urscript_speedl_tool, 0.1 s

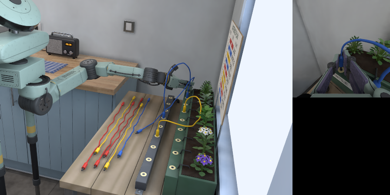R 281 500 1374, 89 26 37, 39 0 -92, 11. Base. Camera 628, 4 40 92, 100 -10 0

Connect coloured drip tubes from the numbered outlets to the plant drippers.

speedl(in_tool([-0.034, 0.000, -0.014, 0.00, 0.00, 0.00]), a=5)
rq_move(255)
set_base([0.000, 0.000, 0.00])
